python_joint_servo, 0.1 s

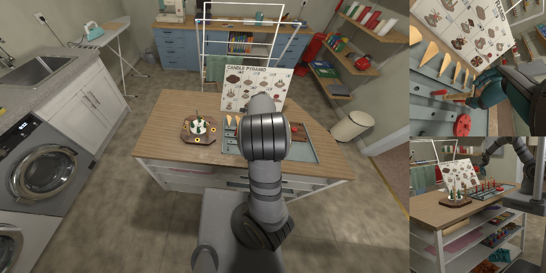R joints -42 26 -50 106 -12 26 29, 533 -74 172, -10 -23 -97, 92 -40 0, 32, tips 13 17 105, 20 61 105, 5 62 106. Torso joints 587. Base. Camera 12 167 709, 58 6 -81, 11 -99 0
arm.servo_j([-0.741, 0.462, -0.880, 1.852, -0.214, 0.458, 0.507])
arm.gripper.move(0.032)
arm.move_thumb(0.013, 0.017, 0.105)
arm.move_index(0.020, 0.061, 0.105)
arm.move_middle(0.005, 0.062, 0.106)
torso.move(0.587)
base.move(0.000, 0.000, 0.000)

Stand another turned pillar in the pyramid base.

arm.servo_j([-0.670, 0.474, -0.857, 1.868, -0.197, 0.409, 0.467])
arm.gripper.move(0.033)
